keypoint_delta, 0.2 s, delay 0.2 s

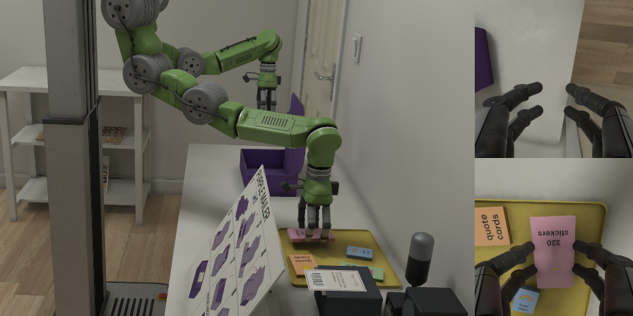R 221 650 1260, 0 100 0, -11 0 99, 49, tips 18 -32 146, 18 33 146, -18 33 146, -18 -32 146. L 132 547 1985, 1 99 -10, -12 10 99, 31, tips 18 23 147, 18 -23 147, -18 -23 147, -18 23 147. Base. Camera 689, 2 34 94, 100 -5 0

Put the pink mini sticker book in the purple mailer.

R480444554497500514501500485t500534486i500451477m500451477r500546478 L499500500500499496499500505t500500500i500500500m500500500r500500500 B500500500
